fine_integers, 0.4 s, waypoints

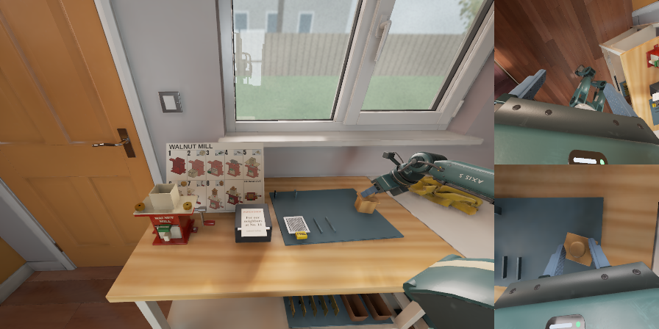R 417 -661 96, 50 -3 -87, -4 -100 1, 44. L 268 469 427, 0 0 -100, 50 -87 0, 110. Base. Head -21 29. Camera 114 -33 497, 82 -32 -48, -36 -93 0
41679,-66148,9576,30179,-574,8106,4354,26767,46891,42658,30342,8094,41,11000,0,0,0,-3700,4982

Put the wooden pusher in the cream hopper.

41686,-66152,9565,30214,-393,8146,2154,26767,46938,42619,30319,8048,-50,11000,17,33,11,-3697,4982
